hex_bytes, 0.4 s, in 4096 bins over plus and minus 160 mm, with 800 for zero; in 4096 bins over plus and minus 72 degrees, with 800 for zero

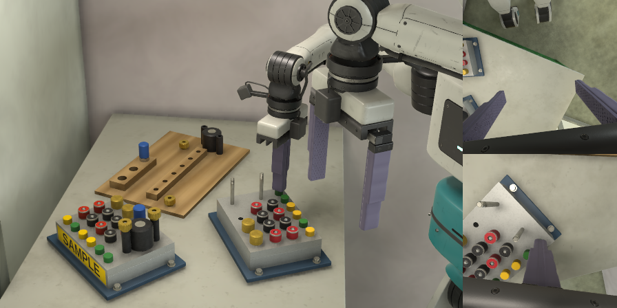R 108 814 1383, -1 100 1, 53 0 85, 0. L 157 550 908, 0 100 0, 40 0 -91, 128. Base. Camera 894, 0 47 88, 100 -1 0

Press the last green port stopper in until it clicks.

809800868800800800FFF800800800800800800000800800800
